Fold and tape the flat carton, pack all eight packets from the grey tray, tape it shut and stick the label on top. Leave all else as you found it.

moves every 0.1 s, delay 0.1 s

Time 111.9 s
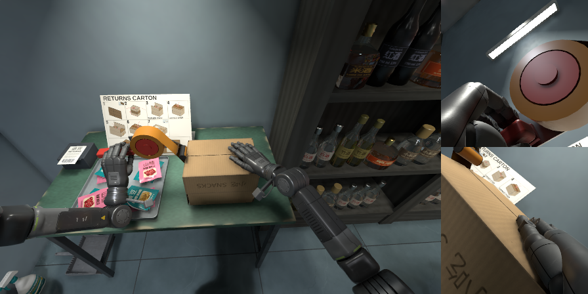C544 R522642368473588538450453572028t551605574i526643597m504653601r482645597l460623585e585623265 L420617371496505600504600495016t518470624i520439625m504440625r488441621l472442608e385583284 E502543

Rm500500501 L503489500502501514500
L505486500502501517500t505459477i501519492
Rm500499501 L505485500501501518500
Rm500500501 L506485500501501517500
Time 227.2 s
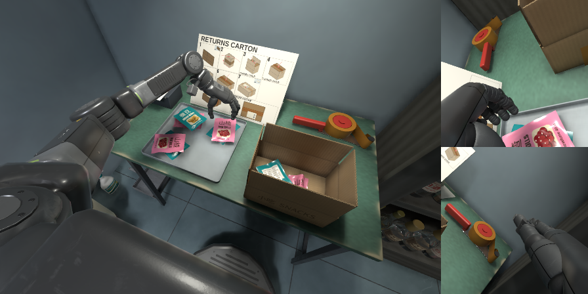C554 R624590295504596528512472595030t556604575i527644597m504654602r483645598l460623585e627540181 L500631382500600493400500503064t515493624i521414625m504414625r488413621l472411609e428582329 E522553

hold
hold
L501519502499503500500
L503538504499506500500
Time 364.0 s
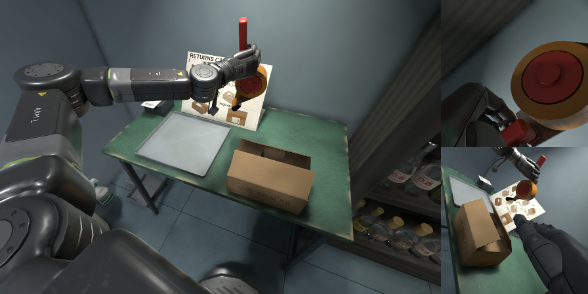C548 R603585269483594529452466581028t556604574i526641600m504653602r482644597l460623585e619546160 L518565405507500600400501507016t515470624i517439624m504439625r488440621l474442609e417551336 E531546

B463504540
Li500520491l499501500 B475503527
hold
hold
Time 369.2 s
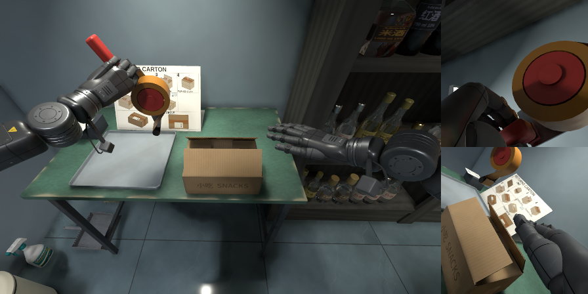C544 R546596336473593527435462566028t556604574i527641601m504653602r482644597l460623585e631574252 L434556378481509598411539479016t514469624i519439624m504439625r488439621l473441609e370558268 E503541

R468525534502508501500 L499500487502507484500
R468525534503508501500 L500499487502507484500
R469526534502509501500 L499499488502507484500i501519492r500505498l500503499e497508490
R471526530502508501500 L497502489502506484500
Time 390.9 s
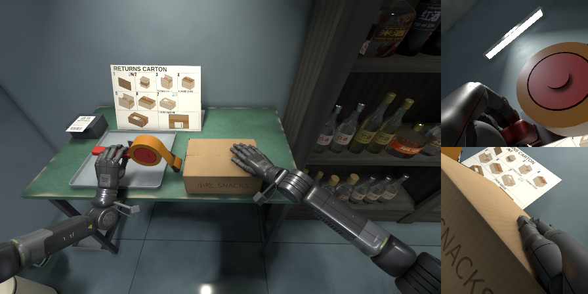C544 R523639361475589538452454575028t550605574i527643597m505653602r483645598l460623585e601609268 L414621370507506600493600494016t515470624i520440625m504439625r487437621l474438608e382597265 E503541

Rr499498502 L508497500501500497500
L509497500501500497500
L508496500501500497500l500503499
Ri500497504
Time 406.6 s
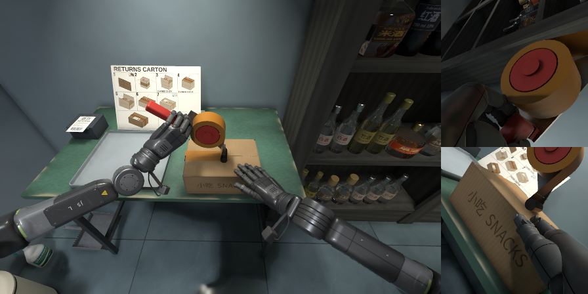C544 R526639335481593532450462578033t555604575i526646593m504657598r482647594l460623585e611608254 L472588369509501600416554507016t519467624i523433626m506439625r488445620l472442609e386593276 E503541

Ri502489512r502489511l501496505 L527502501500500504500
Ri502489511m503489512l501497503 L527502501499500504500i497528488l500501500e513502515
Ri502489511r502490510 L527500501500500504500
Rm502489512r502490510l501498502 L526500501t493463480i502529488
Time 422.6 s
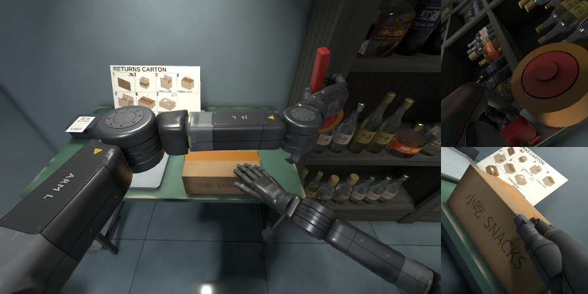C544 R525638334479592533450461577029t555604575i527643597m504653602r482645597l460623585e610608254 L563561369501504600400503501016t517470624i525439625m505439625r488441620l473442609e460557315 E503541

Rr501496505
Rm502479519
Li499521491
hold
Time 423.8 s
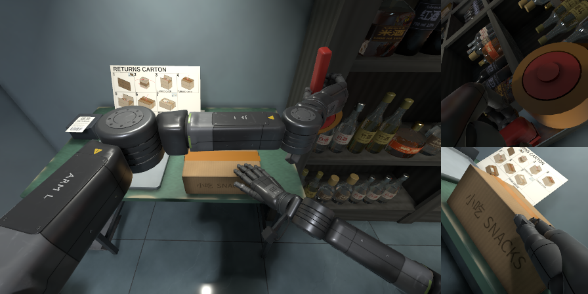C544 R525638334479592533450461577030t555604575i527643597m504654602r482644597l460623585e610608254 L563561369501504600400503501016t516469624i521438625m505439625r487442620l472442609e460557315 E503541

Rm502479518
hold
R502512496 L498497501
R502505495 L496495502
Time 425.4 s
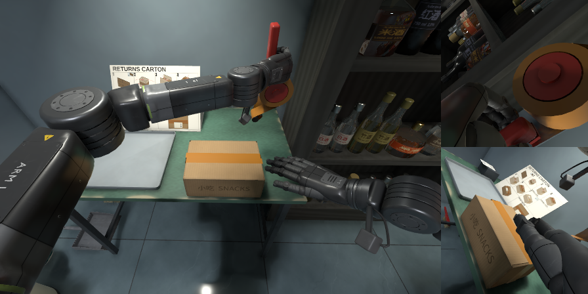C544 R549607316477595523432467566029t555604575i527643597m504653602r482645598l460623585e635567238 L535555398498504600400496498016t516470624i521438625m504439625r488441620l472442609e442548316 E503541

R535470485500490501500 L473498526500499501500
R536470485500490501500 L474498527500499502500
R534470486501491501500 L474497526
R528475488501492500500 L478497521500499501500
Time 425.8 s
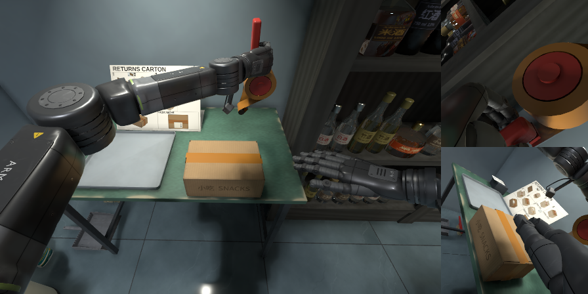C544 R563595309473594519424467556029t555604575i527643597m504654602r482645598l460623585e637550223 L524555410496504600400493497016t516469624i521438625m504439625r488441620l472442609e439546315 E503541

R519482491500494500500 L484498513
R509491495 L492498506
L497498501
R499500499500500500500
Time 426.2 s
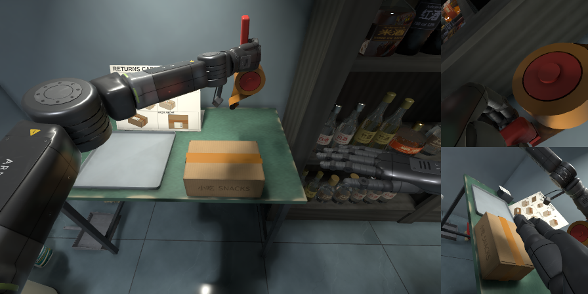C544 R572588306471594518420466549029t555604575i527643597m504654602r482645598l460623585e636544217 L518554417495504600400492496016t516469624i521438625m504439625r488441620l472442609e439545315 E503541

hold
R499499499
hold
hold
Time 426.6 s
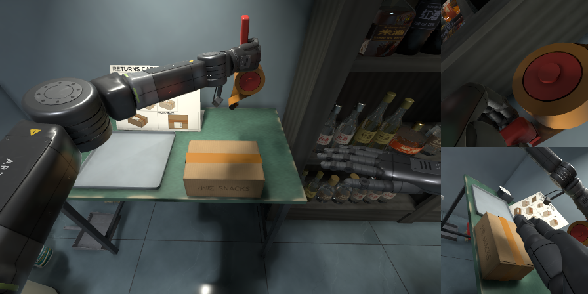C544 R572588306471594518420466549029t555604575i527643597m504654602r482645598l460623585e636544217 L518554417496504600400492496016t516469624i521438625m504439625r488441620l472442609e439545315 E503541

L499498498
hold
hold
L498498498
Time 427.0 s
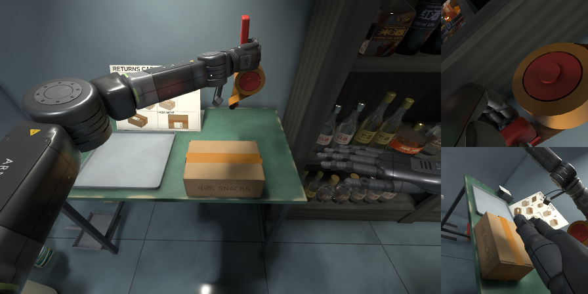C544 R572588306471594518420466549029t555604575i527643597m504654602r482645598l460623585e636544217 L518554416496504600400492496016t516469624i521438625m504439625r488441620l472442609e438545315 E503541

hold
hold
hold
hold
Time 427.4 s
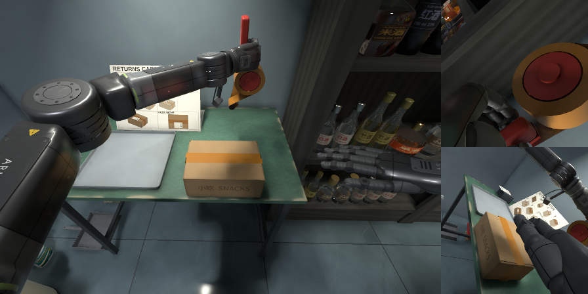C544 R572588306471594518420466549029t555604575i527643597m504654602r482645598l460623585e636544217 L518554416496504600400492496016t516469624i521438625m504439625r488441620l472442609e438545315 E503541

hold
hold
hold
hold
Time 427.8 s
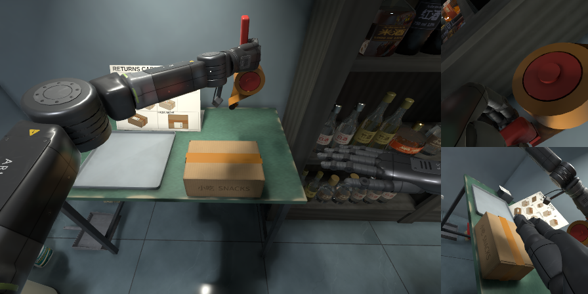C544 R572588306471594518420466549029t555604575i527643597m504654602r482645598l460623585e636544217 L518554416496504600400492496016t516469624i521438625m504439625r488441620l472442609e438545315 E503541

hold
hold
hold
hold
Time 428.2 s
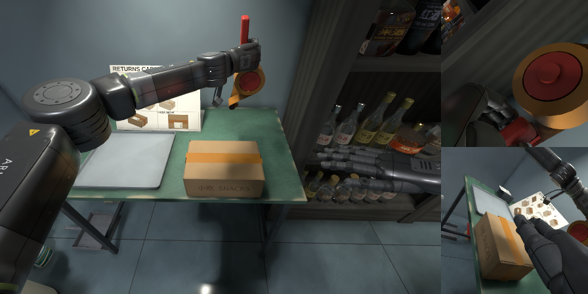C544 R572588306471594518420466549029t555604575i527643597m504654602r482645598l460623585e636544217 L518554416496504600400492496016t516469624i521438625m504439625r488441620l472442609e438545315 E503541

Lt499460480i499520491r501509495l501500500
hold
hold
Lr501508496l500501500
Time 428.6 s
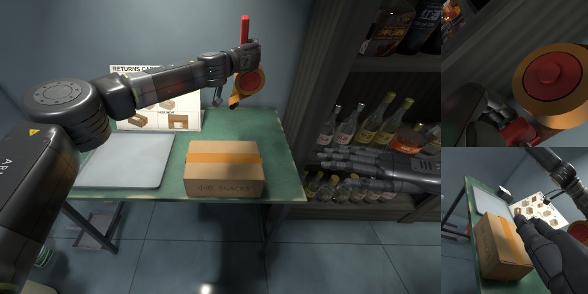C544 R572588306471594518420466549029t555604575i527643597m504654602r482645598l460623585e636544217 L518554416496504600400492496016t515469624i520438624m504439625r488441619l472441609e438545315 E503541

hold
hold
Lr501507497l499500500
hold
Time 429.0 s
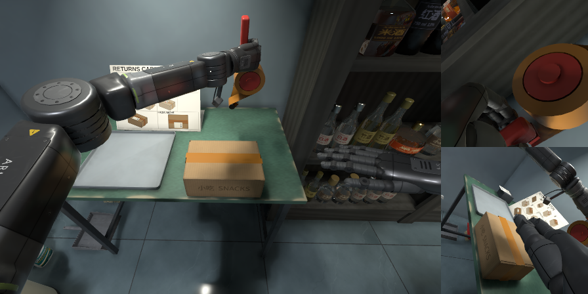C544 R572588306471594518420466549029t555604575i527643597m504654602r482645598l460623585e636544217 L518554416496504600400492496016t515469624i519438624m504439625r488441619l472442609e438545315 E503541

hold
hold
hold
hold
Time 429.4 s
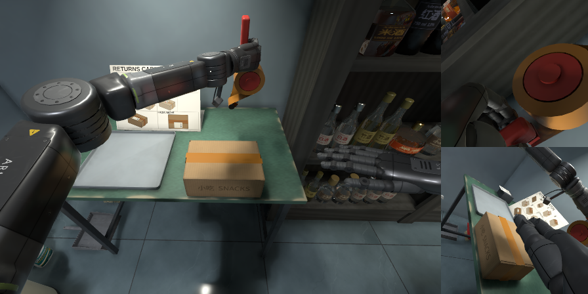C544 R572588306471594518420466549029t555604575i527643597m504654602r482645598l460623585e636544217 L518554416496504600400492496016t515469624i519438624m504439625r488441619l471441609e438545315 E503541

hold
hold
hold
hold
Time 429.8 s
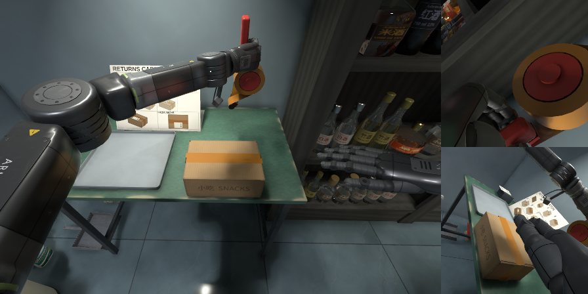C544 R572588306471594518420466549029t555604575i527643597m504654602r482645598l460623585e636544217 L518554416496504600400492496016t515469624i519438624m504439625r488441619l471441609e438545315 E503541

hold
hold
hold
hold
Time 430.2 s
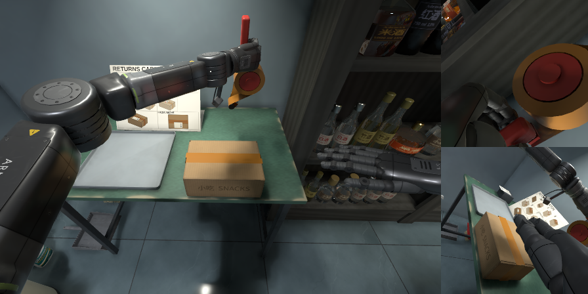C544 R572588306471594518420466549029t555604575i527643597m504654602r482645598l460623585e636544217 L518554416496504600400492496016t515469624i519438624m504439625r488441619l471441609e438545315 E503541

Li501520492r500507497l501500500
hold
hold
Lt500461481i498519493r501507497l501502499
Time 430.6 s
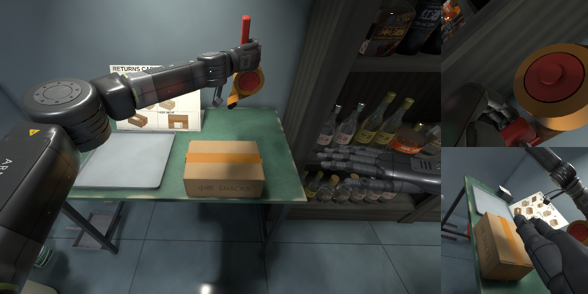C544 R572588306471594518420466549029t555604575i527643597m504654602r482645598l460623585e636544217 L518554416496504600400492496016t515469624i522439625m504439625r488440619l472441609e438545315 E503541

hold
hold
hold
hold
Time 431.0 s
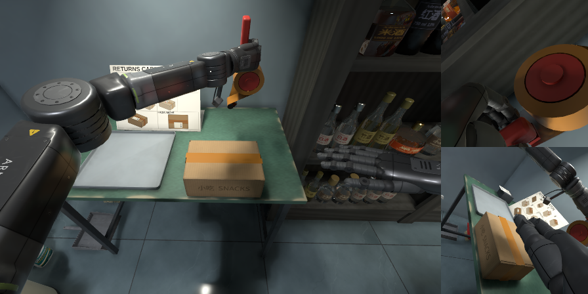C544 R572588306471594518420466549029t555604575i527643597m504654602r482645598l460623585e636544217 L518554416496504600400492496016t515469624i522438625m504439625r488440619l473441609e438545315 E503541

hold
hold
hold
hold
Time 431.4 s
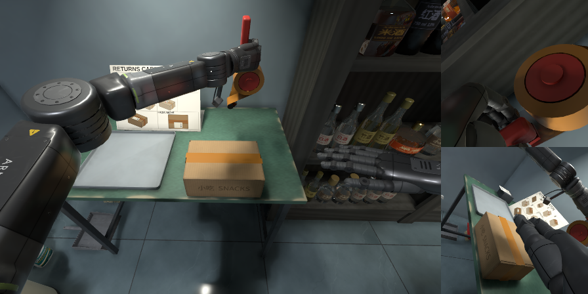C544 R572588306471594518420466549029t555604575i527643597m504654602r482645598l460623585e636544217 L518554416496504600400492496016t515469624i522438625m504439625r488440619l473441609e438545315 E503541

hold
hold
hold
hold
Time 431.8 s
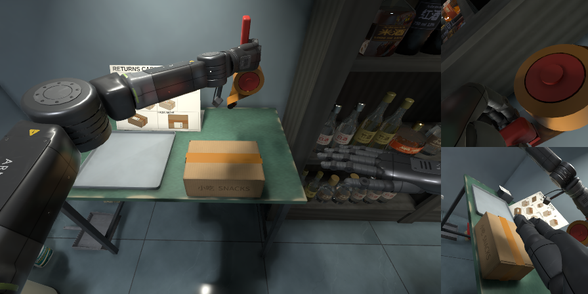C544 R572588306471594518420466549029t555604575i527643597m504654602r482645598l460623585e636544217 L518554416496504600400492496016t515469624i522438625m504439625r488440619l473441609e438545315 E503541

hold
hold
hold
hold
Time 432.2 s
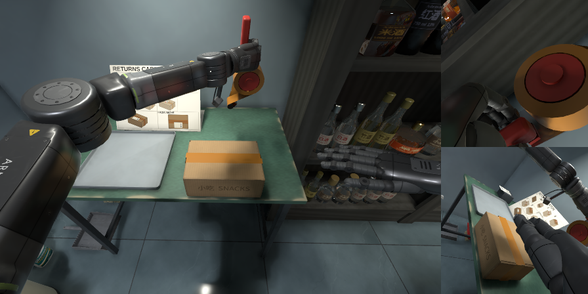C544 R572588306471594518420466549029t555604575i527643597m504654602r482645598l460623585e636544217 L518554416496504600400492496016t515469624i522438625m504439625r488440619l473441609e438545315 E503541

Lt501461481i498520492
hold
hold
hold
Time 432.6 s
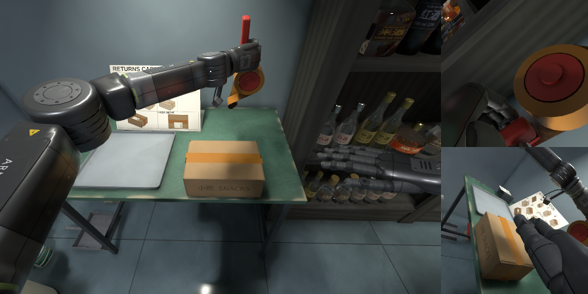C544 R572588306471594518420466549029t555604575i527643597m504654602r482645598l460623585e636544217 L518554416496504600400492496016t515469624i520438625m504439625r488440619l473441609e438545315 E503541

hold
hold
hold
L497497498
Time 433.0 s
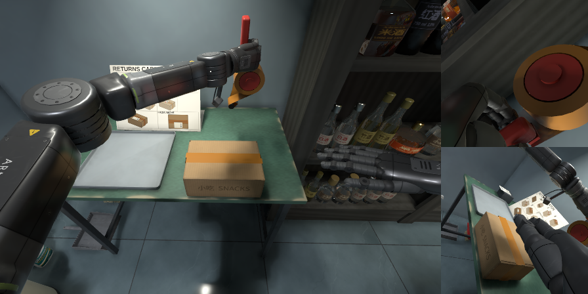C544 R572588306471594518420466549029t555604575i527643597m504654602r482645598l460623585e636544217 L518554416496504600400492496016t515469624i519438625m504439625r488440619l472441609e438545315 E503541

L496497497i501521491m501510496r500506498l500502500 B502500498
L493497496500499500500 B503499496
L492498495 B505499495
L490499494500499500500i497519492m500509496 B506499495
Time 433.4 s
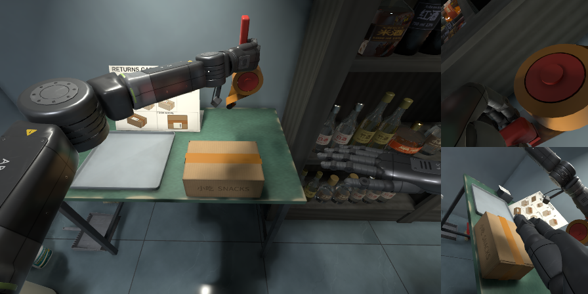C544 R572588306471594518420466549029t555604575i527643597m504654602r482645598l460623585e636544217 L517554416495504600400492495016t515470624i523439625m505439625r488440619l472441609e437545315 E503541

L488498493501499500500 B507499493
L485498492500498500500 B508499492
L484497490500498499500 B509498491
L483497489500497499500 B510498490
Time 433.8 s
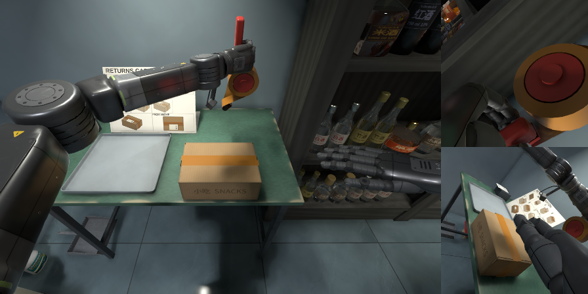C544 R572588306471594518420466549029t555604575i527643597m504654602r482645598l460623585e636544217 L512554413493504600401491494016t515469624i521438625m505439625r487440619l472441609e431545314 E503541

L482499489 B511498488
L481498487500497500500 B512498487
L478498486500497500500 B513498486
L477498485500497500500 B514497486
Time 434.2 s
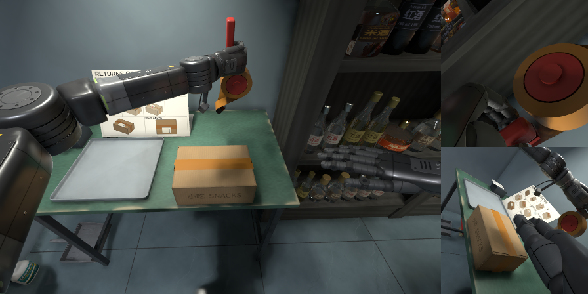C544 R572588306471594518420466549029t555604575i527643597m504654602r482645598l460623585e636544217 L505554409490504599401492490016t515469624i521438625m505439625r487440619l472441609e423546313 E503541

L476498485500497499500e477497492 B515497485
L476498484500497499500e478498492 B515497485
L475498483500497500500e477500491 B516497483
L473498481500496500500e475501489 B517497483
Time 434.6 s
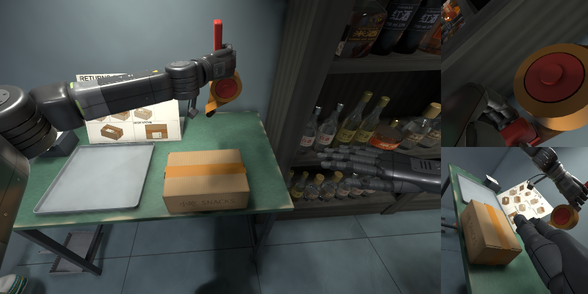C544 R572588306471594518420466549029t555604575i527643597m504654602r482645598l460623585e636544217 L495554402485504599401492486016t515469624i521438625m505439625r487440619l472442609e412546310 E503541

L473498481500496500500e477500489 B517497483
L474497481500496500500e477500488 B517497482
L473498480500496500500e477500487 B517497482
L475497479501496499500e477500486 B518497482
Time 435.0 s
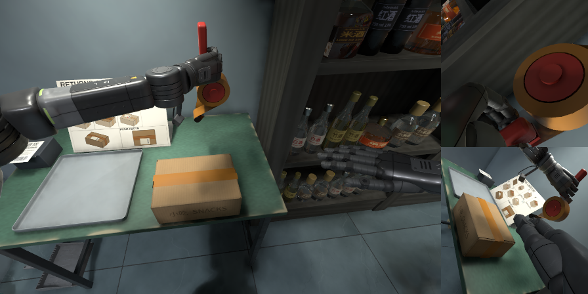C544 R572588306471594518420466549029t555604575i527643597m504654602r482645598l460623585e636544217 L484554395480504598402491480016t515469624i521438625m505439625r487440619l472441609e402546305 E503541

L473498479501496499500 B518497482
L474498479500496500500 B518496482
L474498479500496500500 B517496482
L476498478500496500500i499520491l502501499 B517497482
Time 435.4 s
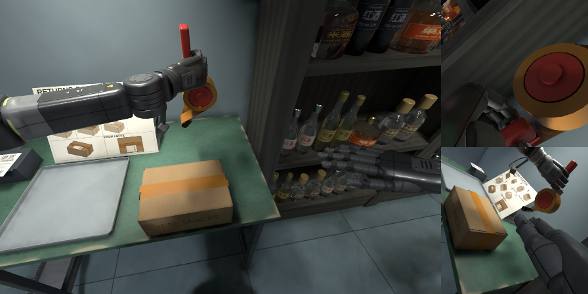C544 R572588306471594518420466549029t555604575i527643597m504654602r482645598l460623585e636544217 L475554387475503597403492476016t515469624i521438625m505439625r487440619l472442609e395546299 E503541

L477499478500496500500 B517497482
L476498479500496499500 B517497483
L477498480500497499500 B516497484
L479499480500497500500 B516497484
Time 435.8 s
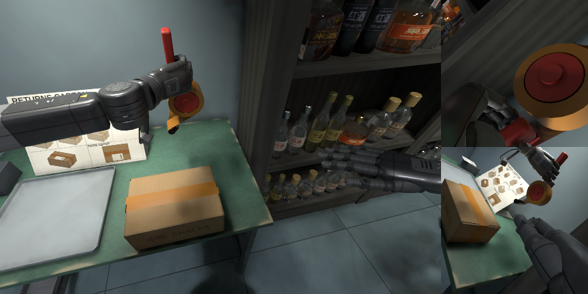C544 R572588306471594518420466549029t555604575i527643597m504654602r482645598l460623585e636544217 L465554379470503595405492470016t515469624i521438625m505439625r487440619l473441609e387546292 E503541

L480499480500497500500 B515497485
L481498480500497500500e486499483 B514497485
L483498482500497500500e488496484 B513498486
L484498483500497500500t502461481i499520492l499501500e489497485 B513498487
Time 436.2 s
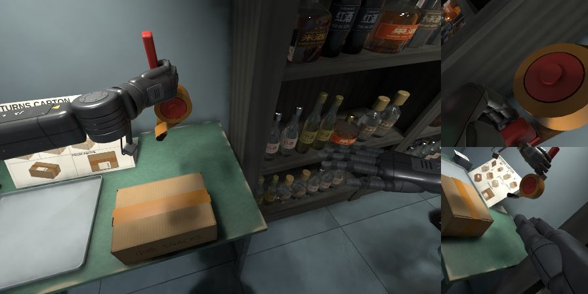C544 R572588306471594518420466549029t555604575i527643597m504654602r482645598l460623585e636544217 L456554370466503594406492466016t515469624i521438625m505439625r487440619l473441609e379546284 E503541

L485497484500497499500e490500486 B512498488
L486500486500497499500 B511498489
L488498487500498500500l500502499 B509498490
L489498488500498500500 B508498491
